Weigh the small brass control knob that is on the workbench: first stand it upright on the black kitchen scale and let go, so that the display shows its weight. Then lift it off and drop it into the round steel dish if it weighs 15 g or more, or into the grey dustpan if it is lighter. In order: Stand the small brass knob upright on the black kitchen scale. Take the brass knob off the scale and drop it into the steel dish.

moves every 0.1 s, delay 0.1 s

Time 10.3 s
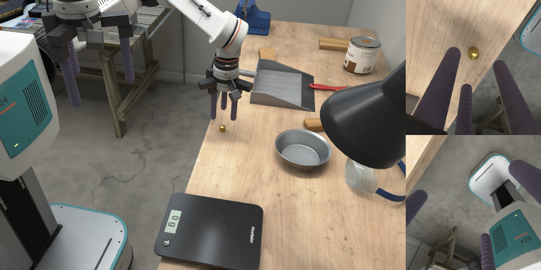C540 R450582388500600500477500403116e384543320 L517645450500600500410500456050e459574529

hold
L499509501
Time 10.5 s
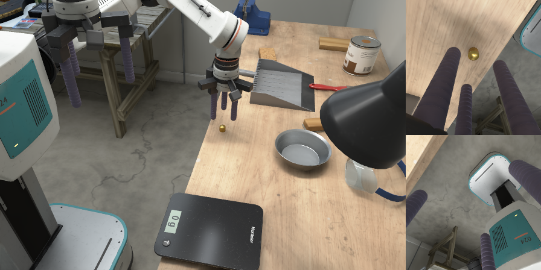C540 R450582388500600500477500403116e384543320 L517644450500600500410500456050e459574529

L499518500
L499522500
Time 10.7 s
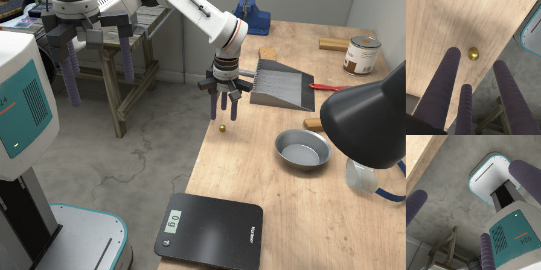C540 R450581388500600500477500403116e384543320 L517646450500600500410500456050e459575530

L499521501e505513502
L499517501
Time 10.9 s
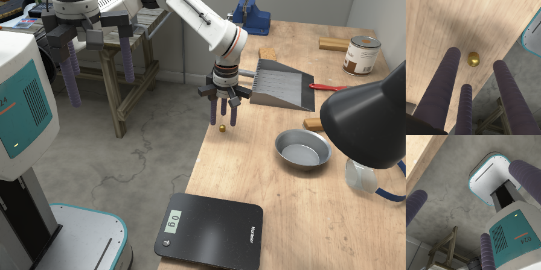C540 R450582388500600500477500403116e384543320 L517651450500600500410500456050e460576530

L499511500
L499505499
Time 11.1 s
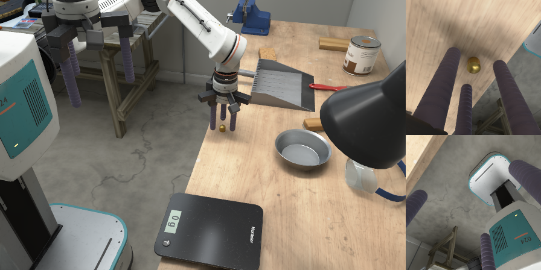C540 R450582388500600500477500403116e384543320 L517655451500600500410500456050e460579530

hold
hold
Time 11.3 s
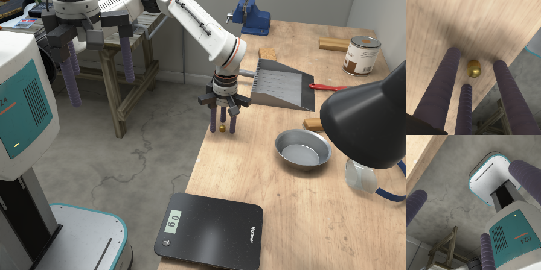C540 R450581388500600500477500403116e384543320 L517657450500600500410500456050e461580530

hold
L499499500500500500462
hold
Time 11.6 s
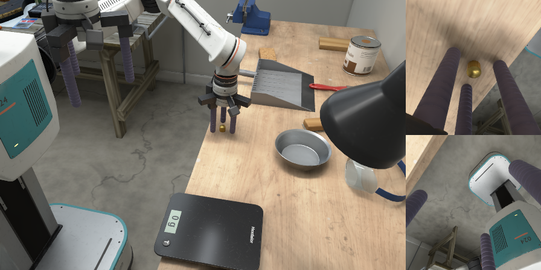C540 R450581388500600500477500403116e384543320 L517657450500600500410500456050e461580530

hold
hold
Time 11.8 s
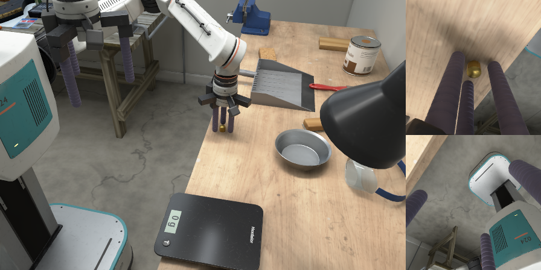C540 R450582388500600500477500403116e384543320 L517657450500600500410500456023e461580530

hold
hold
hold
L499499500500500500504
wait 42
L499493500
